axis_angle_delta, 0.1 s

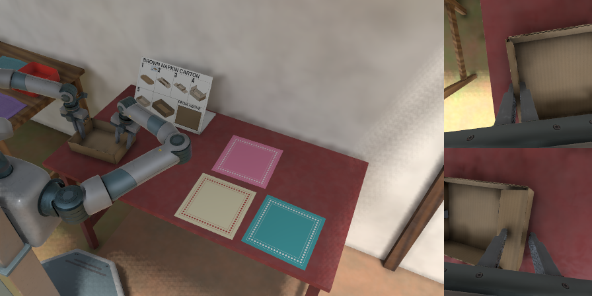R 578 -102 858, 1 27 -96, -1 -96 -27, 46. L 583 143 826, 0 0 -100, -1 -100 0, 9. Base. Camera -519 -985 2158, 67 23 -70, 34 -94 2

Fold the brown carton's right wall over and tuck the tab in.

right position: 0.0 -0.1 -1.0; rotation: -0.99 0.14 0.00 2.8; gripper: 4.0
left position: 0.0 -0.1 0.0; rotation: -0.87 -0.08 -0.49 0.1; gripper: 0.6
base: 0.0 0.0 0.0
